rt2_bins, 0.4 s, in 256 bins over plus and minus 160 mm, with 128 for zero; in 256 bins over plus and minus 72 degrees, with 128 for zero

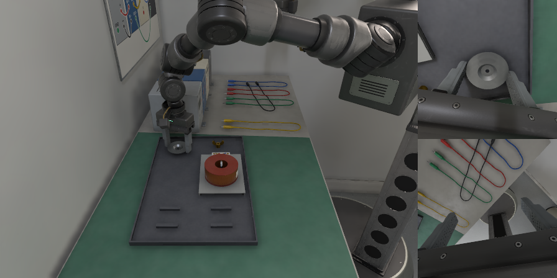R 457 -4 274, 0 0 -100, 0 -100 0, 110. L 468 556 24, 0 0 -100, 96 29 0, 69. Base. Camera -141 1035 565, 58 -59 -56, -73 -69 -3

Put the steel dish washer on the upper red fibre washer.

0 128 128 128 128 128 128 0 112 129 174 128 128 116 126 128 128 128
